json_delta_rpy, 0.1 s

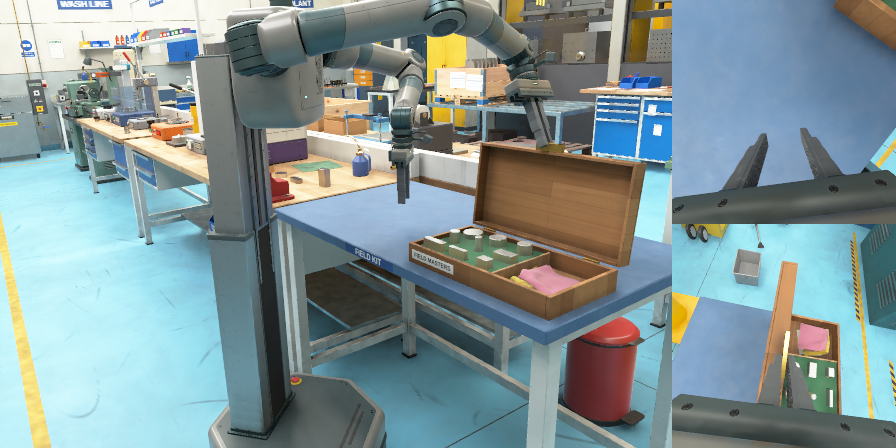R 728 59 318, 30 -38 -87, -64 -76 11, 9. L 315 308 97, 0 0 -100, -2 -100 0, 56. Base. Camera 647 -1447 566, -30 91 -30, 95 29 -5

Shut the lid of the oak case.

{"right": {"position": {"x": -1.8, "y": -2.4, "z": 0.6}, "rotation": {"roll": 0.6, "pitch": -0.6, "yaw": 0.0}, "grip": 0.05}}
